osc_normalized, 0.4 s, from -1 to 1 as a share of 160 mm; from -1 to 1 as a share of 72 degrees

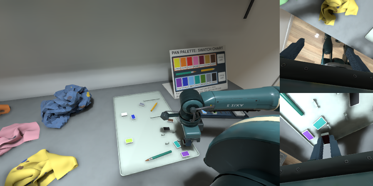R 252 -352 36, -10 -15 -98, 83 -56 0, 18. L 284 210 283, 0 0 -100, 0 -100 0, 110. Base. Head -30 36. Camera 105 -44 480, 70 -40 -59, -50 -87 0

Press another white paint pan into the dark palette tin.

[0.179, -0.494, 0.117, 0.000, 0.000, -0.284, 0.84, 0.000, 0.000, 0.000, 0.000, 0.000, 0.000, -1.00, 0.000, 0.000, 0.000, 0.000, 0.000]
